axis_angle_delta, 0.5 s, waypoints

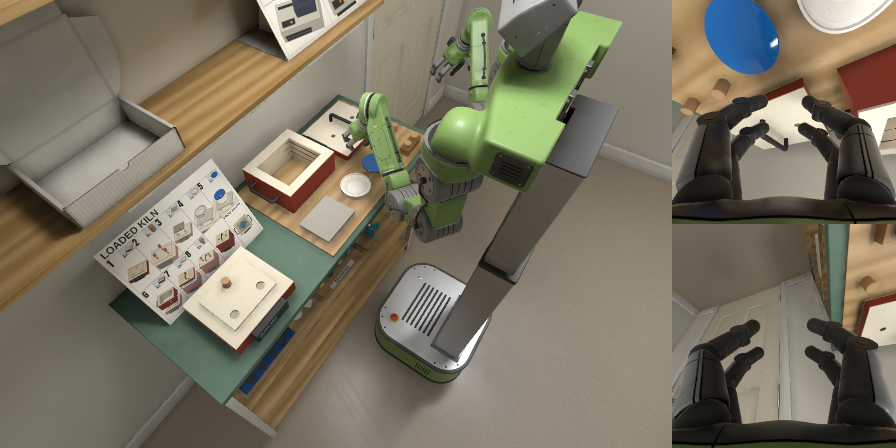R 389 -502 208, 36 -12 -93, 31 95 0, 51, tips 18 -34 147, 18 34 147, -18 34 147, -18 -34 147. L 502 -84 121, 35 -21 -91, 51 86 0, 37, tips 18 27 147, 18 -26 146, -18 -26 146, -18 26 147. Base. Camera -70 796 1116, 35 -45 -82, -81 -58 -3

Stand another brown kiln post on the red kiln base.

right position: 0.0 0.0 0.0; rotation: 0.52 -0.79 0.32 0.1; gripper: 5.2; thumb: 0.0 0.0 0.0; index: 0.0 0.0 0.0; middle: 0.0 0.0 0.0; ring: 0.0 0.0 0.0
left position: -1.1 -19.7 -3.0; rotation: -0.04 -0.03 -1.00 20.4; gripper: 3.7; thumb: 0.0 0.0 0.0; index: 0.0 0.0 0.0; middle: 0.0 0.0 -0.1; ring: 0.0 0.0 -0.1
base: 0.0 0.0 0.0
